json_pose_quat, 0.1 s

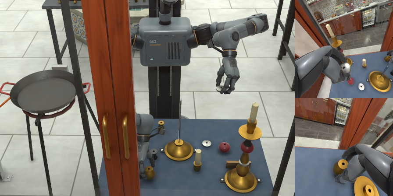R 793 -94 44, 16 27 -95, 86 -51 0, 65, tips 17 5 124, 27 87 125, 6 86 125, -13 40 67. L 591 234 352, 11 -29 -95, -94 -35 0, 36, tips 16 -19 123, 26 -71 125, 6 -72 125, -14 -43 56. Base. Camera 1890 -47 1314, -79 -3 -61, -1 100 -3
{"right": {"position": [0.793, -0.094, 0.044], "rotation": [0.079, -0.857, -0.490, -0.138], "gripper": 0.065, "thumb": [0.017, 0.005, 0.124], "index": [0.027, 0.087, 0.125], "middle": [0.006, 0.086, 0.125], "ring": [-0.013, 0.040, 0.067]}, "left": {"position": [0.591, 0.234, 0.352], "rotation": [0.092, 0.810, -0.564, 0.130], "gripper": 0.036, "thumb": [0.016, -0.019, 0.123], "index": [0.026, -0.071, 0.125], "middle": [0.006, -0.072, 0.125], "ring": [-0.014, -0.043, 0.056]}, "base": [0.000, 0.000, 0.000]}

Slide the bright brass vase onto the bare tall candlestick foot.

{"right": {"position": [0.794, -0.090, 0.027], "rotation": [0.078, -0.857, -0.490, -0.139], "gripper": 0.048, "thumb": [0.017, 0.013, 0.124], "index": [0.026, 0.077, 0.125], "middle": [0.006, 0.076, 0.125]}, "left": {"position": [0.590, 0.234, 0.352], "gripper": 0.021, "thumb": [0.018, -0.035, 0.120], "index": [0.026, -0.063, 0.123], "middle": [0.006, -0.063, 0.123], "ring": [-0.013, -0.043, 0.056]}}
